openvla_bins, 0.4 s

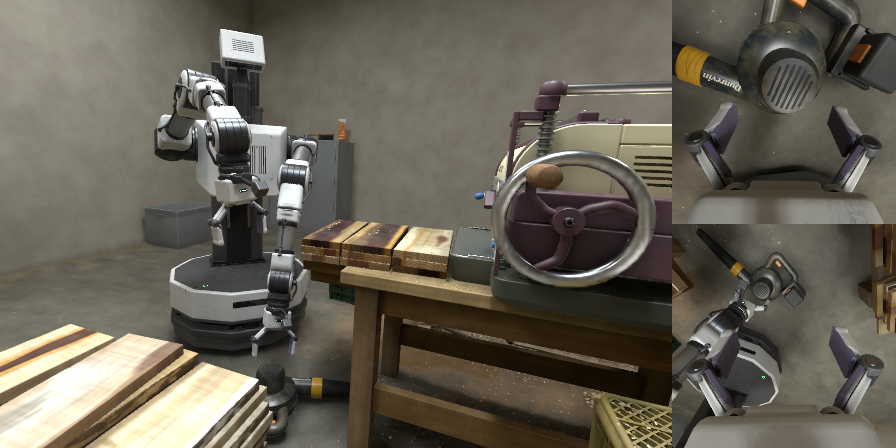R -207 32 750, 3 96 26, -67 21 -71, 96. L -184 384 1000, -10 99 1, -92 -9 -39, 96. Camera 728, 4 -98 -19

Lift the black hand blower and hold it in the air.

128 128 128 128 128 128 255 127 136 123 125 149 129 255
